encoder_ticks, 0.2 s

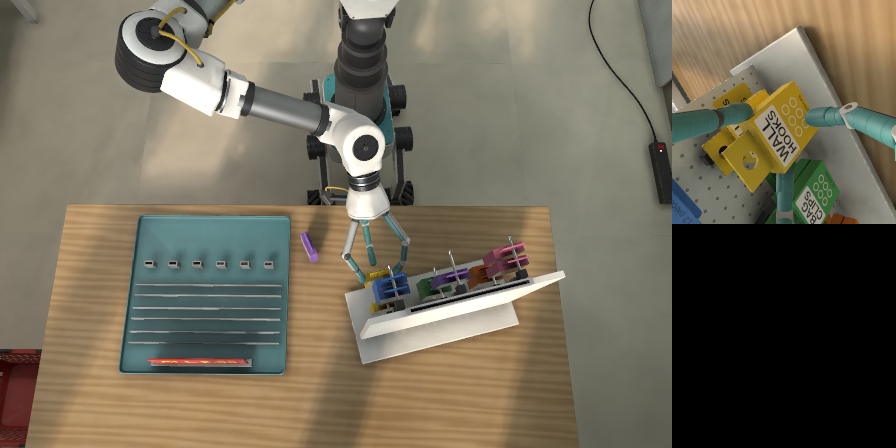R joints 118 36 -124 124 47 -59 -24, 681 -60 120, 64 9 -76, -50 80 -33, 54, tips 0 -36 199, 23 14 198, -32 19 199. Torso joints 269. Base. Camera 890 -165 1139, -30 3 -95, 10 100 0
3388,2458,632,3454,2585,1371,1780,54,0,-36,199,23,14,198,-32,19,199,269,0,0,2048

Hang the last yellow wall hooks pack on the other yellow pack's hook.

3389,2442,637,3421,2620,1385,1753,39,0,-31,199,23,13,198,-25,11,198,269,0,0,2048
